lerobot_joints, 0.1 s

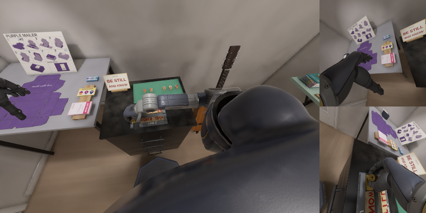R joints 50 54 -103 112 37 -59 26, 409 -41 865, 0 1 -100, 73 68 1, 16, tips 11 32 124, 24 62 126, 6 64 126, -10 43 56, -22 42 51. L joints 55 84 -54 101 66 -97 35, 511 264 1141, 0 0 -100, -100 0 0, 96, tips 15 12 123, 21 -106 124, 4 -106 125, -13 -107 122, -28 -104 102. Torso joints 596. Base. Head -31 57. Camera 94 -35 1444, 47 -28 -84, -51 -86 0
{"right_j1.pos": 49.8, "right_j2.pos": 53.9, "right_j3.pos": -102.8, "right_j4.pos": 112.0, "right_j5.pos": 36.7, "right_j6.pos": -58.6, "right_j7.pos": 26.3, "right_grip.pos": 17, "right_thumb_x.pos": 10.9, "right_thumb_y.pos": 31.8, "right_thumb_z.pos": 124.0, "right_index_x.pos": 24.3, "right_index_y.pos": 62.1, "right_index_z.pos": 125.5, "right_middle_x.pos": 6.3, "right_middle_y.pos": 63.6, "right_middle_z.pos": 125.7, "right_ring_x.pos": -9.7, "right_ring_y.pos": 42.5, "right_ring_z.pos": 55.8, "right_little_x.pos": -21.8, "right_little_y.pos": 41.7, "right_little_z.pos": 50.5, "left_j1.pos": 55.2, "left_j2.pos": 84.0, "left_j3.pos": -54.3, "left_j4.pos": 101.5, "left_j5.pos": 65.7, "left_j6.pos": -97.1, "left_j7.pos": 34.9, "left_grip.pos": 100, "left_thumb_x.pos": 15.1, "left_thumb_y.pos": 12.0, "left_thumb_z.pos": 123.1, "left_index_x.pos": 21.1, "left_index_y.pos": -105.7, "left_index_z.pos": 124.2, "left_middle_x.pos": 4.0, "left_middle_y.pos": -106.2, "left_middle_z.pos": 125.3, "left_ring_x.pos": -12.5, "left_ring_y.pos": -106.9, "left_ring_z.pos": 121.5, "left_little_x.pos": -28.1, "left_little_y.pos": -104.4, "left_little_z.pos": 102.2, "t1.pos": 595.8, "forward.pos": 0.0, "left.pos": 0.0, "turn_left.pos": 0.0, "pan.pos": -30.6, "tilt.pos": 57.1}

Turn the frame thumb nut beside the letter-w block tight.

{"right_j1.pos": 49.1, "right_j2.pos": 52.5, "right_j3.pos": -102.2, "right_j4.pos": 112.5, "right_j5.pos": 33.4, "right_j6.pos": -61.7, "right_j7.pos": 30.5, "right_grip.pos": 1, "right_thumb_x.pos": 20.3, "right_thumb_y.pos": 53.6, "right_thumb_z.pos": 117.0, "right_index_x.pos": 22.0, "right_index_y.pos": 51.4, "right_index_z.pos": 121.3, "right_middle_x.pos": 6.0, "right_middle_y.pos": 52.2, "right_middle_z.pos": 120.7, "right_ring_x.pos": -9.8, "right_ring_y.pos": 42.7, "right_ring_z.pos": 55.8, "right_little_x.pos": -21.5, "right_little_y.pos": 41.7, "right_little_z.pos": 50.4, "left_j1.pos": 55.2, "left_j2.pos": 84.0, "left_j3.pos": -54.4, "left_j4.pos": 101.4, "left_j5.pos": 65.7, "left_j6.pos": -97.1, "left_j7.pos": 35.0, "left_grip.pos": 100, "left_thumb_x.pos": 15.1, "left_thumb_y.pos": 12.0, "left_thumb_z.pos": 123.1, "left_index_x.pos": 21.1, "left_index_y.pos": -105.7, "left_index_z.pos": 124.2, "left_middle_x.pos": 4.0, "left_middle_y.pos": -106.2, "left_middle_z.pos": 125.3, "left_ring_x.pos": -12.5, "left_ring_y.pos": -106.9, "left_ring_z.pos": 121.5, "left_little_x.pos": -28.1, "left_little_y.pos": -104.4, "left_little_z.pos": 102.2, "t1.pos": 595.9, "forward.pos": 0.0, "left.pos": 0.2, "turn_left.pos": 0.0, "pan.pos": -30.6, "tilt.pos": 57.1}
